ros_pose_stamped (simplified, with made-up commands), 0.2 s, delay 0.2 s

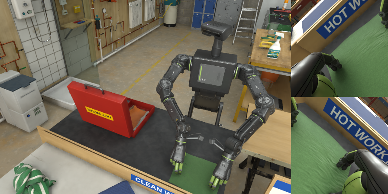R 664 -38 16, 0 5 -100, 100 3 1, 61, tips 15 10 126, 23 85 126, 6 86 125, -10 41 61, -21 40 55. L 679 155 15, 0 -3 -100, -98 22 -1, 75, tips 15 -1 125, 24 -90 125, 7 -93 125, -10 -40 66, -21 -39 59. Base. Camera 1439 61 996, -77 -31 -56, -38 93 1
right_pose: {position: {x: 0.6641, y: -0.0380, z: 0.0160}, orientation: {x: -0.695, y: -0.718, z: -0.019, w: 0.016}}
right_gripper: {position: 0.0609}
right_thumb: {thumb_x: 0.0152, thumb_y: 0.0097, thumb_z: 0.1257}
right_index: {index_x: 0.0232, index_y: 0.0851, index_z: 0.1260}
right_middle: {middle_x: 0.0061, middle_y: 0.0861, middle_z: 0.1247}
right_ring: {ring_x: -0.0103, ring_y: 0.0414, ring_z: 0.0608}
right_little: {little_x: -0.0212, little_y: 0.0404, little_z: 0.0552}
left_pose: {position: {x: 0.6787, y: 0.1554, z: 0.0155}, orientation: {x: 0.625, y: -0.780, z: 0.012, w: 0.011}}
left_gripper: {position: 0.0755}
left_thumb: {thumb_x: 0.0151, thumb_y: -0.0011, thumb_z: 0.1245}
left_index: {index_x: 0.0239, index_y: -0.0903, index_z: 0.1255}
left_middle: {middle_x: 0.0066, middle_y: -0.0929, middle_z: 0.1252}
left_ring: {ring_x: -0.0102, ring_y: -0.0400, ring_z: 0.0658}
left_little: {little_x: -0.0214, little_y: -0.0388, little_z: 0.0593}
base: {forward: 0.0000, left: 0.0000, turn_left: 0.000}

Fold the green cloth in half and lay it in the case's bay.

right_pose: {position: {x: 0.6654, y: -0.0384, z: 0.0148}, orientation: {x: -0.695, y: -0.718, z: -0.021, w: 0.015}}
right_gripper: {position: 0.0253}
right_thumb: {thumb_x: 0.0159, thumb_y: 0.0325, thumb_z: 0.1214}
right_index: {index_x: 0.0232, index_y: 0.0696, index_z: 0.1243}
right_middle: {middle_x: 0.0060, middle_y: 0.0701, middle_z: 0.1230}
right_ring: {ring_x: -0.0100, ring_y: 0.0423, ring_z: 0.0573}
right_little: {little_x: -0.0211, little_y: 0.0406, little_z: 0.0527}
left_pose: {position: {x: 0.6788, y: 0.1554, z: 0.0148}, orientation: {x: 0.625, y: -0.780, z: 0.011, w: 0.012}}
left_gripper: {position: 0.0624}
left_thumb: {thumb_x: 0.0151, thumb_y: -0.0075, thumb_z: 0.1245}
left_index: {index_x: 0.0238, index_y: -0.0823, index_z: 0.1254}
left_middle: {middle_x: 0.0067, middle_y: -0.0856, middle_z: 0.1252}
left_ring: {ring_x: -0.0103, ring_y: -0.0399, ring_z: 0.0658}
left_little: {little_x: -0.0211, little_y: -0.0388, little_z: 0.0593}
